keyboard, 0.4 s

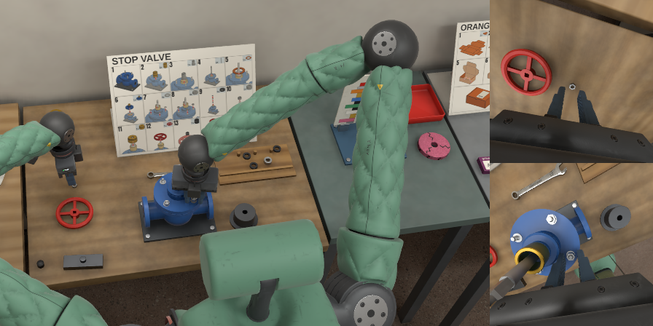R 12 1511 1045, 1 100 8, 100 0 -2, 23. L -328 1605 1161, 7 100 2, -24 0 97, 25. Base. Camera 2437, 8 79 61, 100 -10 0

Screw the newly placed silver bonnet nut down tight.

R> d2 w1 q38 z5
